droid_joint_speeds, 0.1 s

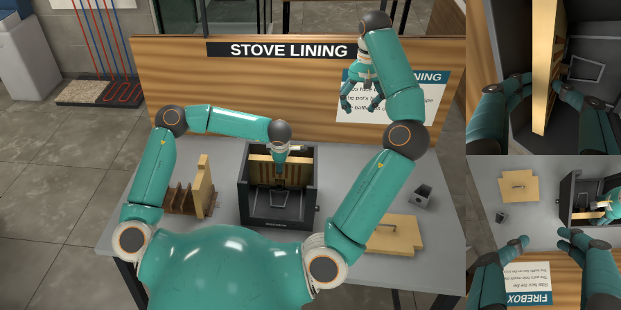R joints 167 66 -123 58 131 -115 -72, 478 -322 416, 0 0 -100, 0 100 0, 44, tips 0 -31 146, 12 30 146, -12 30 146. L joints 145 28 -96 91 -83 74 -87, 496 -102 173, 47 0 -88, -88 -1 -47, 27, tips 0 22 145, 12 -21 147, -12 -22 147. Torso joints 425. Base. Camera -442 -158 1038, 73 17 -66, 17 -98 -7

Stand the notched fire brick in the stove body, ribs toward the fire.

[-0.05, -0.01, 0.00, 0.01, 0.01, 0.03, 0.00, 0.65, 0.000, 0.000, 0.000, 0.000, 0.000, 0.000, 0.000, 0.000, 0.000, 0.09, 0.02, -0.17, 0.22, -0.31, -0.18, 0.31, 0.80, 0.000, 0.000, 0.000, 0.000, 0.000, 0.000, 0.000, 0.009, -0.008, 0.008, 0.000, 0.000, 0.00]
